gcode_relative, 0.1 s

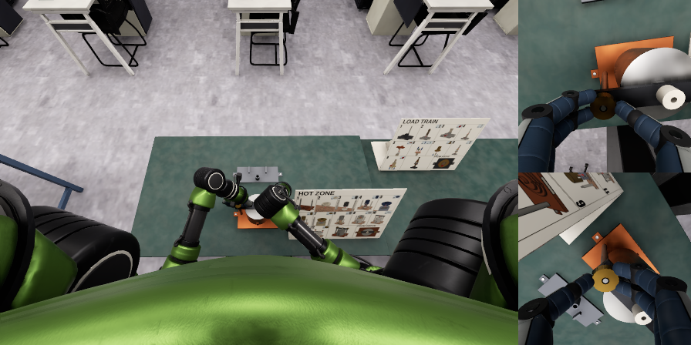R 301 -72 192, -1 1 -100, -81 58 1, 21, tips 0 -20 144, 12 18 146, -12 18 146. L 300 83 191, 0 1 -100, -21 -98 -1, 21, tips 0 20 144, 12 -18 146, -12 -18 146. Base. Head 0 66. Camera 90 0 968, 41 0 -91, 0 -100 0

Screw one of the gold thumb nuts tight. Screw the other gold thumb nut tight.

T1 G91 G1 X0.3 Y1.0 Z-0.9 A0.1 B-0.2 C0.5 S7.6
T1 M100 (thumb) 0.0 -6.0 1.0
T1 M100 (index) 0.0 4.2 2.2
T1 M100 (middle) 0.0 4.1 2.1
T2 G91 G1 X0.7 Y0.4 Z-0.1 A0.2 B-0.1 C0.9 S7.2
T2 M100 (thumb) 0.0 6.2 2.1
T2 M100 (index) 0.0 -5.9 1.0
T2 M100 (middle) 0.0 -5.9 1.0
